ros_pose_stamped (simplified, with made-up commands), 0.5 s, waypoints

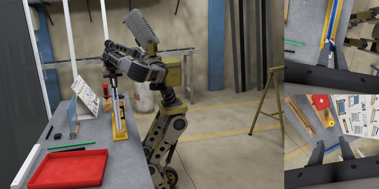R 364 -403 1063, 21 -14 -97, 96 -15 23, 36. L 310 149 1069, 0 -34 -94, -100 -2 1, 13. Base. Camera 282 1525 1436, -9 -95 -31, -99 12 -8
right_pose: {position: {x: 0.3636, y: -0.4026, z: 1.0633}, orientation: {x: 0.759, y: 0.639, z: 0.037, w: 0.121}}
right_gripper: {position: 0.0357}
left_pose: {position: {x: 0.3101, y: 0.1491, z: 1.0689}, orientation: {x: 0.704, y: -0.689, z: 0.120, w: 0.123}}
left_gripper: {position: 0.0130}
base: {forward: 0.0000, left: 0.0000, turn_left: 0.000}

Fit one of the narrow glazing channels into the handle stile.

right_pose: {position: {x: 0.3635, y: -0.4026, z: 1.0632}, orientation: {x: 0.759, y: 0.639, z: 0.037, w: 0.121}}
left_pose: {position: {x: 0.3099, y: 0.1493, z: 1.0077}, orientation: {x: 0.704, y: -0.689, z: 0.119, w: 0.123}}
left_gripper: {position: 0.0003}
